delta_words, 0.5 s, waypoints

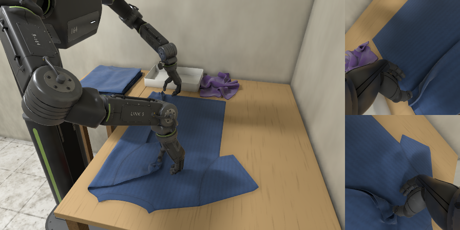R -16 574 604, -43 90 11, 87 44 -22, 35, tips 13 15 105, 18 63 106, 3 63 105, -10 64 103, -23 65 92. L -15 573 1112, -42 90 10, -87 -44 22, 35, tips 13 -15 105, 17 -63 105, 3 -63 105, -10 -64 102, -23 -65 92. Base. Camera 612, 0 54 84, 100 0 0

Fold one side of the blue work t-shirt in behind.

R right 42 up 30 near 11 tipnear 2 tipright 11t500500500i500500500m500500500r500500500l500500500 L right 39 up 30 near 10 tipnear 3 tipright 10 open 1t500500500i500500500m500500500r500500500l500500500 B500500500
